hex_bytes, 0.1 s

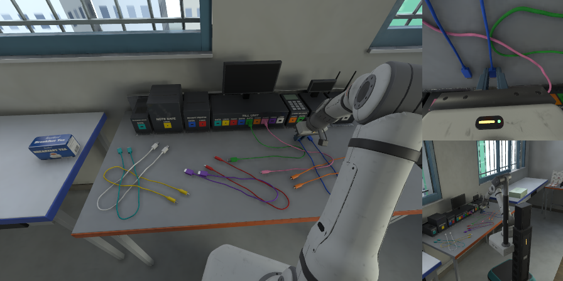R 404 587 587, -5 94 34, -99 0 -13, 16. Base. Head 17 46. Camera 603, 0 72 70, 100 0 0

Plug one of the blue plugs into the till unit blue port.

7B584C731800800800FF8800800800800800
